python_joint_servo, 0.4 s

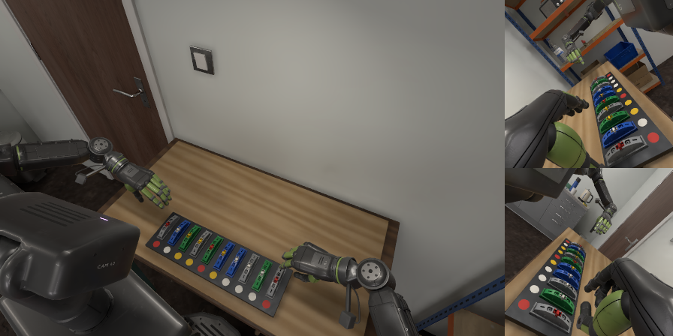R joints 85 73 -92 110 144 -62 -80, 360 -193 159, -4 37 -93, -13 92 37, 10, tips 19 35 110, 16 74 129, 5 47 99, -10 38 84, -21 36 69. L joints 31 106 -49 120 160 -57 -96, 288 291 159, 4 -37 -93, -15 92 -37, 96, tips 15 12 123, 21 -104 125, 4 -106 126, -13 -107 122, -28 -102 104. Torso joints 384. Base. Camera 78 -280 883, 53 40 -74, 59 -80 -1
right.servo_j([1.492, 1.276, -1.609, 1.915, 2.512, -1.082, -1.393])
right.gripper.move(0.010)
right.move_thumb(0.019, 0.035, 0.110)
right.move_index(0.016, 0.074, 0.129)
right.move_middle(0.005, 0.047, 0.099)
right.move_ring(-0.010, 0.038, 0.084)
right.move_little(-0.021, 0.036, 0.069)
left.servo_j([0.532, 1.845, -0.860, 2.087, 2.784, -0.988, -1.673])
left.gripper.move(0.096)
left.move_thumb(0.015, 0.012, 0.123)
left.move_index(0.021, -0.104, 0.125)
left.move_middle(0.004, -0.106, 0.126)
left.move_ring(-0.013, -0.107, 0.122)
left.move_little(-0.028, -0.102, 0.104)
torso.move(0.384)
base.move(0.000, 0.000, 0.000)

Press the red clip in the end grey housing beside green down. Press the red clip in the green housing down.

right.gripper.move(0.096)
right.move_thumb(0.015, -0.013, 0.123)
right.move_index(0.021, 0.106, 0.124)
right.move_middle(0.004, 0.106, 0.126)
right.move_ring(-0.012, 0.104, 0.122)
right.move_little(-0.029, 0.099, 0.105)
left.move_index(0.021, -0.106, 0.124)
left.move_little(-0.028, -0.104, 0.102)
